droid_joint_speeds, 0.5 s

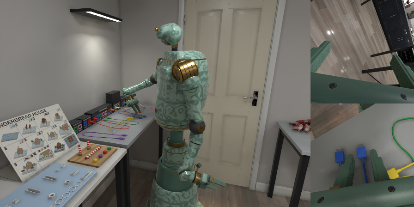R joints -3 65 -15 82 136 -120 83, 218 -455 922, -44 48 -76, 73 68 0, 29. L joints -17 -2 9 39 8 -106 73, -166 320 691, -90 31 -32, -2 69 72, 110. Torso joints 462. Base. Camera 375 1180 1437, -18 -95 -26, -98 19 1

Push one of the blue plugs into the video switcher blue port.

[-0.05, -0.17, -0.01, -0.10, -0.24, 0.14, -0.16, 0.74, 0.00, 0.00, 0.00, 0.00, 0.00, 0.00, 0.00, 0.00, 0.000, 0.000, 0.000, 0.000]
